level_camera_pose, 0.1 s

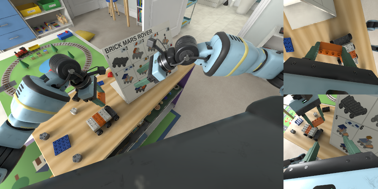R -12 357 336, -73 68 8, 12 1 99, 73. L -189 447 291, 26 96 6, 20 1 -98, 63. Base. Camera 545, 0 82 57, 100 0 0
R497589334427568508512501599073 L453612323526596506520501402063 B500500500

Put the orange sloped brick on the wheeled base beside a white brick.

L456611321525596510536501407053
